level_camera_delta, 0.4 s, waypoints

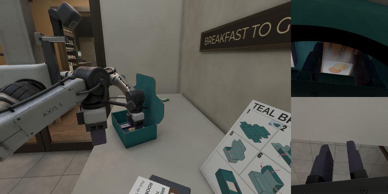R -144 236 348, 0 100 0, 33 0 -94, 26. L -54 371 615, 0 100 0, 46 0 -89, 51. Base. Camera 408, 0 30 95, 100 2 0

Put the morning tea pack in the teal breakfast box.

R500500500 L500500500500500500519 B500500500
